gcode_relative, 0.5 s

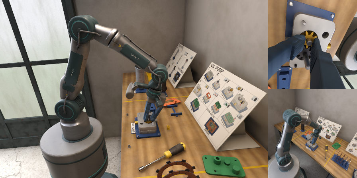R 410 -127 66, -26 6 -96, -95 19 27, 17. Base. Camera 236 -830 569, 15 90 -42, 98 -20 -7

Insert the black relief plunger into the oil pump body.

G91 G1 X1.6 Y10.6 Z40.7 A0.0 B0.0 C0.0 S25.1
